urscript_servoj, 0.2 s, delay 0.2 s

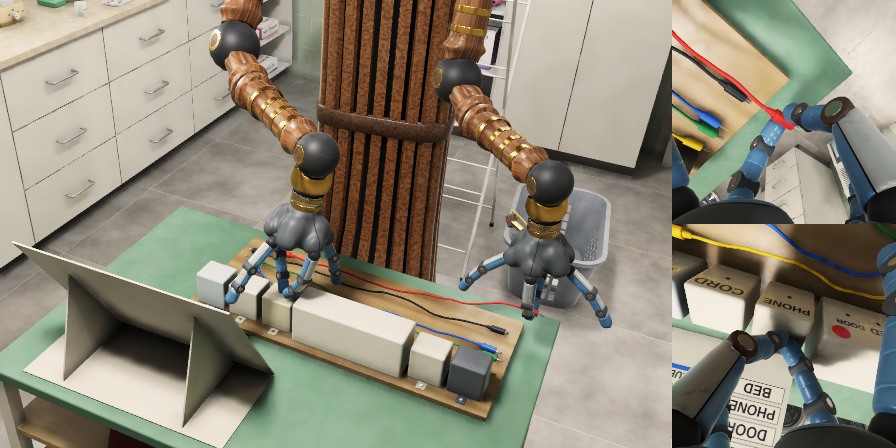R joints 13 29 -63 73 13 -87 -4, 661 -12 956, 16 -14 -98, 63 77 0, 0, tips 0 -7 179, 120 0 175, 0 7 179, -120 0 175. L joints -48 10 81 90 -12 -89 -44, 520 453 924, 2 7 -100, -98 18 -1, 6, tips 0 13 177, 140 0 161, 0 -13 178, -140 0 161. Torso joints 695. Camera 1743 361 1854, -81 -21 -55, -28 96 5
servoj([0.2207, 0.5050, -1.0974, 1.2709, 0.2348, -1.5098, -0.0745]) # right
rq_move(255) # right
set_thumb([0.000, -0.007, 0.179]) # right
set_index([0.120, 0.000, 0.175]) # right
set_middle([0.000, 0.007, 0.179]) # right
set_ring([-0.120, 0.000, 0.175]) # right
servoj([-0.8302, 0.1689, 1.4137, 1.5789, -0.2171, -1.5481, -0.7685]) # left
rq_move(248) # left
set_thumb([0.000, 0.013, 0.177]) # left
set_index([0.140, 0.000, 0.161]) # left
set_middle([0.000, -0.013, 0.178]) # left
set_ring([-0.140, 0.000, 0.161]) # left
set_torso([0.695])

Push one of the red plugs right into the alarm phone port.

servoj([0.2138, 0.5026, -1.0978, 1.2428, 0.2358, -1.4789, -0.0724]) # right
set_thumb([0.000, 0.001, 0.175]) # right
set_index([0.120, 0.000, 0.176]) # right
set_middle([0.000, -0.003, 0.173]) # right
set_ring([-0.120, 0.000, 0.176]) # right
servoj([-1.0257, 0.0612, 1.3716, 1.6813, -0.1417, -1.5935, -0.8632]) # left
rq_move(255) # left
set_thumb([0.000, -0.012, 0.160]) # left
set_middle([0.000, 0.025, 0.148]) # left
set_ring([-0.140, 0.000, 0.160]) # left
set_torso([0.693])
